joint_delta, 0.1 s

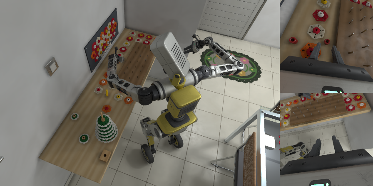R joints 117 105 -106 122 -69 62 -30, 379 -341 213, 50 51 -70, 71 -70 0, 37. L joints 71 26 -79 50 100 -41 144, 682 129 45, 49 -51 -71, -73 -69 0, 37. Torso joints 356. Base. Camera -493 566 1288, 50 -28 -82, -45 -89 3

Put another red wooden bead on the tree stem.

L499491502487502500493500 B500500500
